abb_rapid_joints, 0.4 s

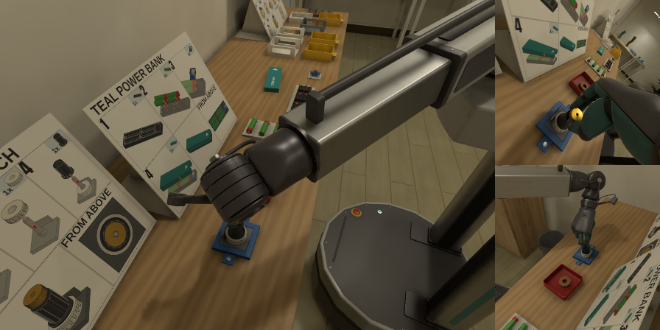R joints -59 81 245 -28 -104 130, 466 520 883, 2 1 -100, 32 -95 0, 17, tips 16 31 122, 24 61 122, 7 64 123, -8 28 64, -17 31 56. Torso joints 697. Camera 294 843 1358, 30 -67 -68, -91 -42 1
MoveAbsJ [-59.4,81.1,245.1,-28.5,-104.5,129.6], vmax, fine, tool0;
g_MoveTo 16.8;
Set_thumb [15.6,30.9,122.1];
Set_index [24.1,60.8,122.4];
Set_middle [6.7,64.5,123.4];
Set_ring [-8.2,28.3,64.4];
Set_little [-17.0,31.2,56.2];
Set_torso [696.8];

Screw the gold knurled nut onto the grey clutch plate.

MoveAbsJ [-56.6,81.5,282.9,-17.2,-114.7,151.7], vmax, fine, tool0;
g_MoveTo 2.3;
Set_thumb [18.3,50.7,114.2];
Set_index [22.6,53.8,120.5];
Set_middle [5.9,51.6,118.5];
Set_ring [-8.6,28.4,62.9];
Set_little [-16.2,30.8,57.1];
